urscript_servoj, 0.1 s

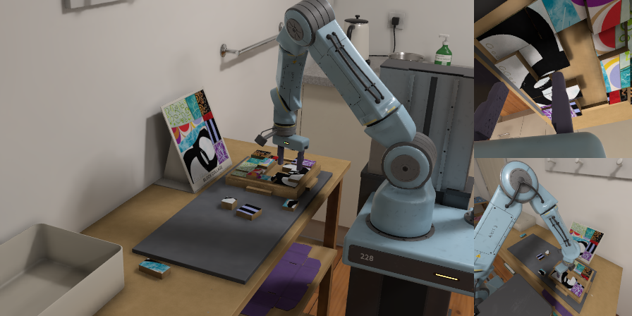R joints 89 39 -36 121 32 39 28, -130 -386 90, 0 0 -100, -23 -97 0, 55. Torso joints 546. Camera 1424 166 757, -85 -38 -37, -42 91 3
servoj([1.5474, 0.6720, -0.6352, 2.1083, 0.5509, 0.6848, 0.4877])
rq_move(59)
set_torso([0.546])

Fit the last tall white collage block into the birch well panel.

servoj([1.3614, 0.7022, -0.7376, 2.1171, 0.6321, 0.7379, 0.8556])
rq_move(112)
